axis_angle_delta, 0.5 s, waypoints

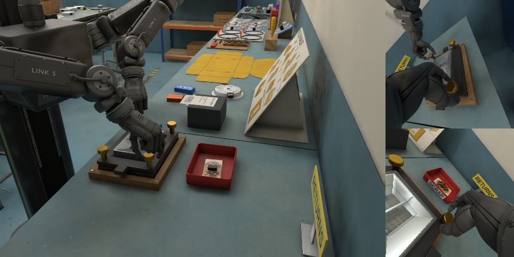R 539 -118 77, -1 -1 -100, 91 41 -1, 21, tips 12 16 104, 12 63 105, 5 36 62, -9 35 53, -18 33 49. L 379 19 75, -1 2 -100, -64 77 2, 21, tips 13 -16 104, 13 -63 105, 5 -36 61, -8 -34 54, -18 -33 47. Base. Camera 929 -600 473, -43 77 -47, 87 49 -1

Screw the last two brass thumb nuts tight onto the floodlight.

right position: 0.3 -0.2 0.0; rotation: 0.01 0.00 1.00 65.4; gripper: 2.1; thumb: 0.0 0.0 0.0; index: 0.0 -0.1 0.1; middle: 0.0 0.0 0.1; ring: 0.0 0.0 0.2; little: 0.0 0.0 0.0
left position: 0.2 -0.3 0.2; rotation: 0.00 -0.02 1.00 66.1; gripper: 2.1; thumb: 0.0 0.0 0.0; index: 0.0 0.0 0.0; middle: 0.0 0.0 0.0; ring: 0.0 0.0 0.1; little: 0.1 0.1 0.3
base: 0.0 0.0 0.0
